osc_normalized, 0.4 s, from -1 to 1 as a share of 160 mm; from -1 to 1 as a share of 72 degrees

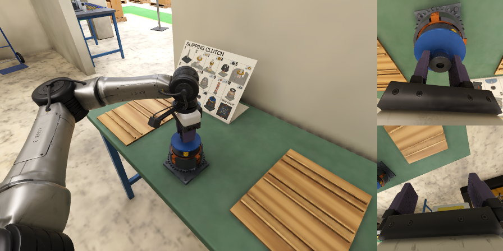R 534 1 392, 0 0 -100, 0 -100 0, 94. L 416 445 164, 0 0 -100, 10 99 0, 37. Base. Camera 204 72 566, 39 65 -65, 86 -52 0

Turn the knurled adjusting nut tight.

[0.000, 0.000, 0.000, 0.000, 0.000, 0.000, -1.00, 0.000, 0.000, 0.000, 0.000, 0.000, 0.000, -0.12, 0.000, 0.000, 0.000]
